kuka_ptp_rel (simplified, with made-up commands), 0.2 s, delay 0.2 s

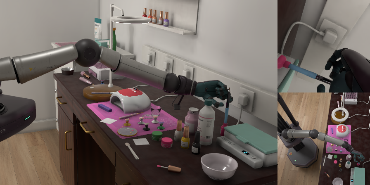R joints -42 78 -7 34 76 -32 -139, 802 436 129, 85 -48 -22, 50 86 8, 21, tips 17 22 107, 17 71 107, 7 44 74, -10 40 65, -21 39 60. Torso joints 569. Camera 868 -809 546, -31 90 -31, 94 33 4

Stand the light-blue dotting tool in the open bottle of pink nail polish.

PTP_REL {A1 -1.82, A2 -3.15, A3 0.67, A4 3.20, A5 0.73, A6 -1.73, A7 -0.97}
GRIP(20.4)
